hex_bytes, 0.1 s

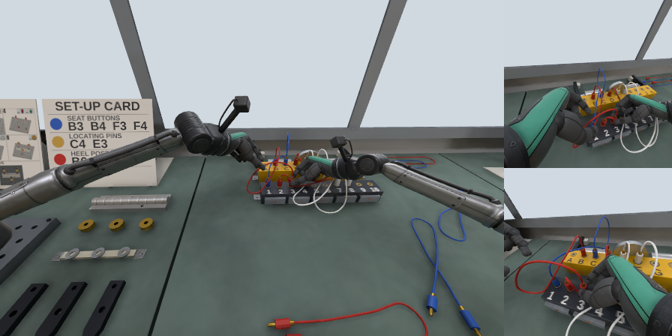R 138 365 452, -70 72 -3, -4 0 100, 2, tips 18 34 125, 16 56 126, 6 45 63, -10 43 56, -22 41 51. L 27 277 425, 66 75 3, 4 0 -100, 15, tips 15 -25 125, 15 -68 126, 7 -43 74, -10 -40 66, -21 -40 59. Base. Camera 431, 1 58 82, 100 -1 0

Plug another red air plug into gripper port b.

800800800800800800FFF7E772684D7DB8E78538007F982F8007F18228067F881B7F480377F7F76D580CD34800800800800800800800800800800800800800800800800800800
